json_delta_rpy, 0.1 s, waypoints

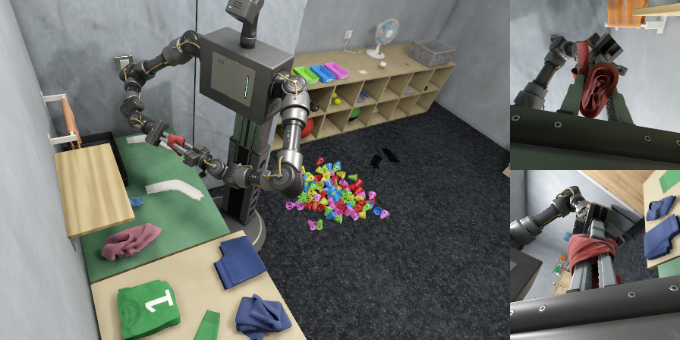R 391 -82 1151, 0 100 0, 71 0 -71, 10. L 388 -53 1153, 0 -100 0, 97 0 24, 31. Base. Camera 1138 690 2058, -65 -32 -69, -56 81 15

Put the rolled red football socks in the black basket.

{"right": {"position": {"x": -0.6, "y": 1.2, "z": 0.2}, "grip": 0.07}, "left": {"position": {"x": 1.8, "y": -0.1, "z": 0.2}, "rotation": {"roll": 0.0, "pitch": -0.9, "yaw": 0.0}, "grip": 0.27}, "base": {"forward": 0.0, "left": 0.0, "turn_left": 0.1}}
